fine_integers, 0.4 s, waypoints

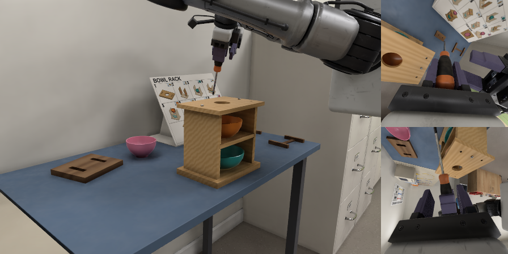R 477 -23 371, -11 67 -74, -90 -38 -21, 50. L 455 34 361, 35 -35 -87, 26 -85 45, 29. Base. Camera -71 915 368, 57 -79 -24, -81 -59 1
47713,-2308,37081,-21410,13042,6309,4998,45456,3351,36075,26415,4642,4118,2882,0,0,0

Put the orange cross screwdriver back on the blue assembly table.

47118,1408,32906,-21469,13055,6223,4998,45453,3390,36090,26412,4641,4121,0,-11,2,-1
